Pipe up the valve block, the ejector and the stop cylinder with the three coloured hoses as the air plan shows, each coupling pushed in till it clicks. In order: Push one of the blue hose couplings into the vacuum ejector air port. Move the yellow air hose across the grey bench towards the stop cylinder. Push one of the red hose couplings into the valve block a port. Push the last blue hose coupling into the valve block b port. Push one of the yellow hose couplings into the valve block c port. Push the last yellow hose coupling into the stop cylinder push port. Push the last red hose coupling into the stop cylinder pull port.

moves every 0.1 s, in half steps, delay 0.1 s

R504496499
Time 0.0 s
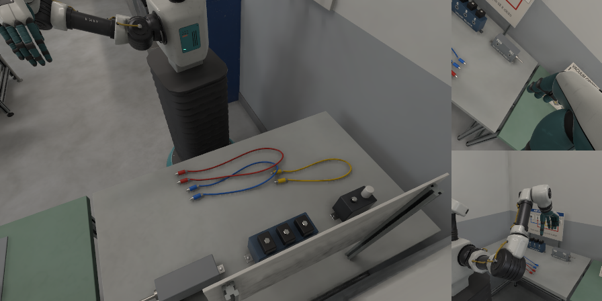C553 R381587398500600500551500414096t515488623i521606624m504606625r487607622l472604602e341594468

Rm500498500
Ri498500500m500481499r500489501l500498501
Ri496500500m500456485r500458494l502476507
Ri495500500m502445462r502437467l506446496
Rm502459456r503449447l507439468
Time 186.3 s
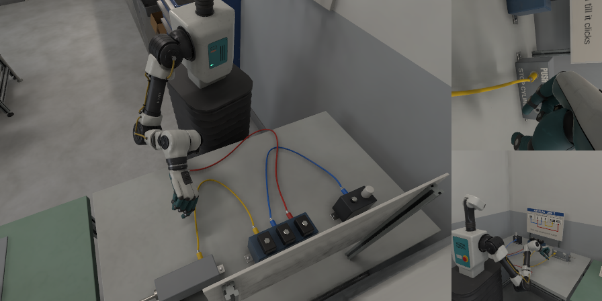C553 R459690332457577453571496429016t515526625i515568625m506544574r490540566l479539560e417694417

R455522560498558501500
R462520552498552501500
R473514541498540501500
R482510529500528503500
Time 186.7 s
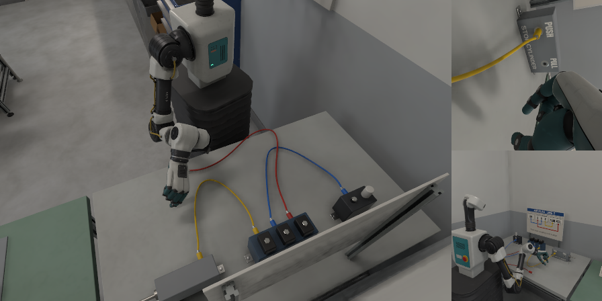C553 R450694344443577471539494408016t515526625i515568625m506544574r490540566l479539560e428702429

R491506517
R498502507501506502500
hold
hold
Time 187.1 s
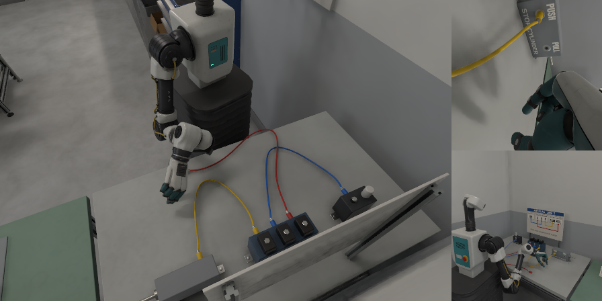C553 R448695347440577477530494405016t515526625i515568625m506544574r490540566l479539560e432704433

hold
B497502502
B489508507
B479515514
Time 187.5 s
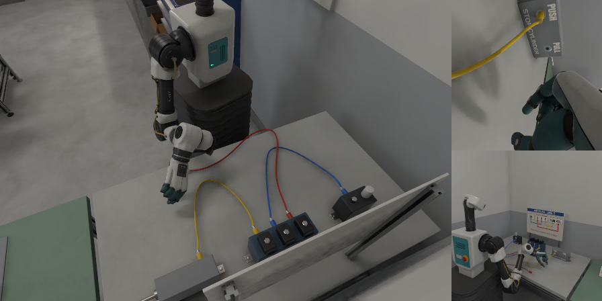C553 R449696347440577477530495405016t515526625i515568625m506544574r490540566l479539560e432704433

B469523521
B461528526
B456531529
B456530529
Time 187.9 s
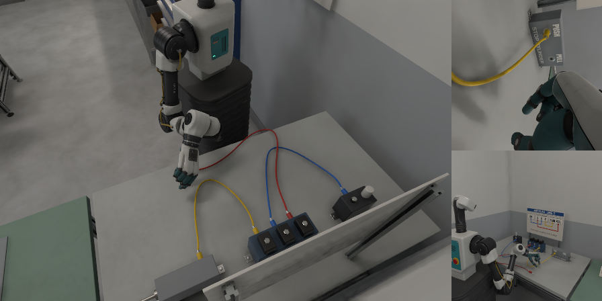C553 R458695364442576473537495407016t515526625i515568625m506544574r490540566l479539560e436704446

B459528527
B467523522
B476518516
B487510509
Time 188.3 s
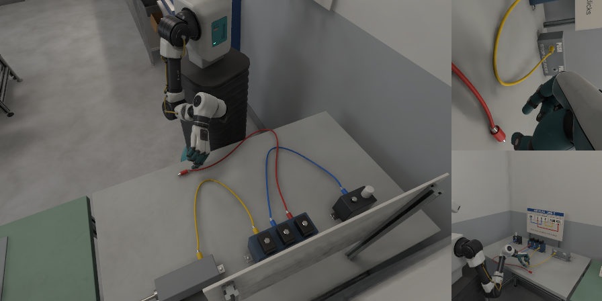C553 R466695383444576468543494410016t515526625i515568625m506544574r490540566l479539560e438704463

hold
hold
hold
hold
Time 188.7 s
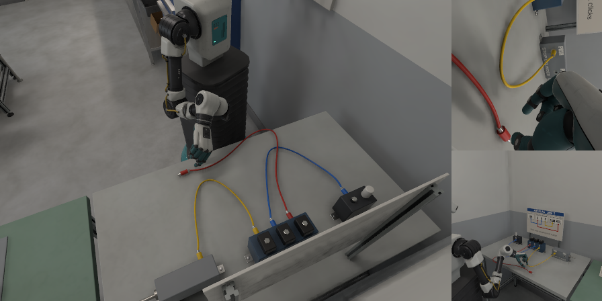C553 R468696384444576468544495411016t515526625i515568625m506544574r490540566l479539560e438704466

hold
hold
hold
hold
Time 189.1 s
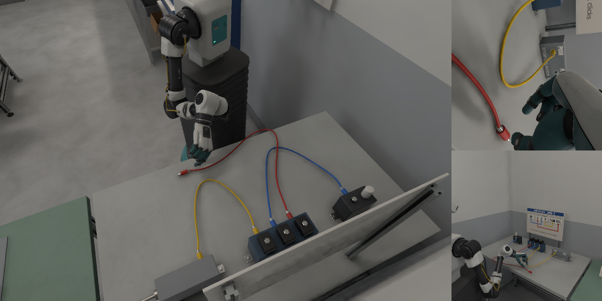C553 R468695384444576468544495411016t515526625i515568625m506544574r490540566l479539560e439704467

R484512492
R468528485
R456536479500498500500
R458536479
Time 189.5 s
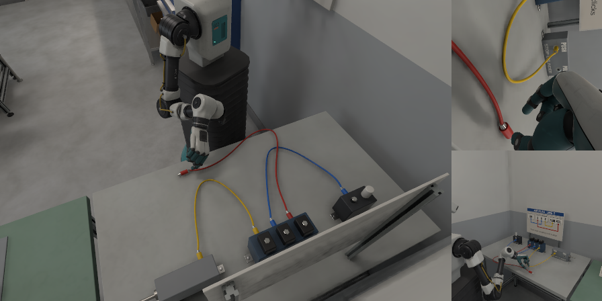C553 R463699382444576468544495411016t515526625i515568625m506544574r490540566l479539560e431702465

R472532486
R488532494
R497526500
R500518500
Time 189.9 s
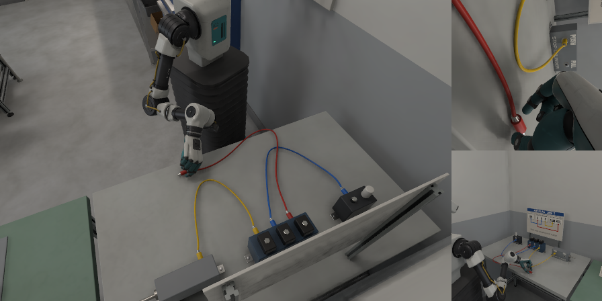C553 R458707379444577468545495411016t515526625i515568625m506544574r490540566l479539560e417697464

R500510500
Rt503499500
R498506501
Rt504505500i500495500
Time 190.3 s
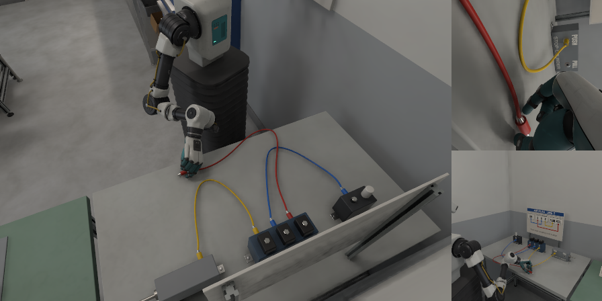C553 R458708379444576467545494411015t511526624i515568625m506544574r490540566l479539560e417697465

Rt504504500
Ri500495500
Rt504505501i501494500
R500504500i501493500
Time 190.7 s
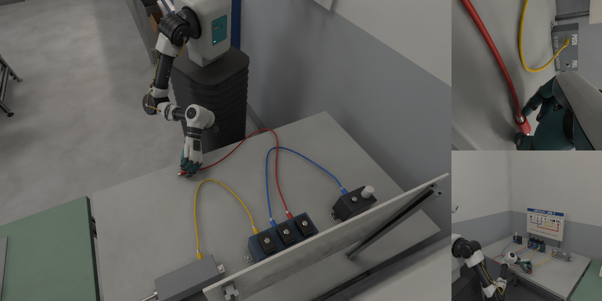C553 R458708379444576467545494411012t511528624i515566626m506544574r490540566l479539560e417697465

R500498500t504505500i501493499
R500492500t503508499i501492499
R501478502t503508499i501493499
R502464503t502504499i500497499
